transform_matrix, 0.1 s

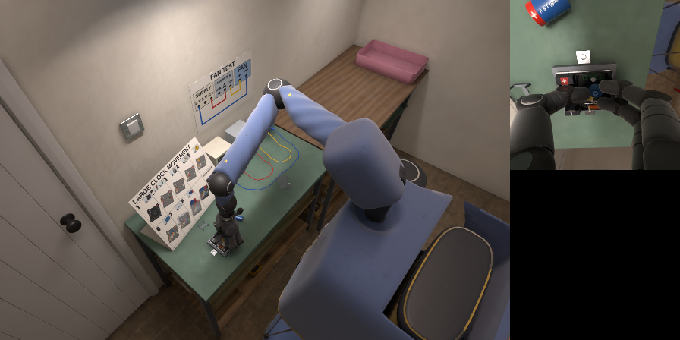R 525 51 33, 1 8 -100, -100 8 0, 12, tips 0 -19 158, 15 15 160, -15 15 159. Base. Camera 2 434 1233, 44 -48 -76, -74 -68 -1
matrix: -0.079 -0.997 0.008 0.525 -0.994 0.079 0.076 0.051 -0.076 -0.002 -0.997 0.033; gripper: 0.012; thumb: 0.000 -0.019 0.158; index: 0.015 0.015 0.160; middle: -0.015 0.015 0.159
base: 0.000 0.000 0.000

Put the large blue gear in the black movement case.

gripper: 0.018; thumb: 0.000 -0.023 0.158; index: 0.015 0.019 0.160; middle: -0.015 0.019 0.159
